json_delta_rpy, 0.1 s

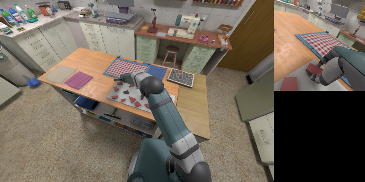R 556 561 24, -10 36 -93, 93 36 4, 13, tips 15 26 124, 15 66 125, 7 43 70. Base. Head 19 53. Camera 10 197 734, 57 20 -80, 33 -94 0

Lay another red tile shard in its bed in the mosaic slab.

{"arm": {"position": {"x": -2.1, "y": -2.2, "z": -0.5}, "rotation": {"roll": 5.0, "pitch": 1.6, "yaw": -4.2}, "grip": 0.00}}
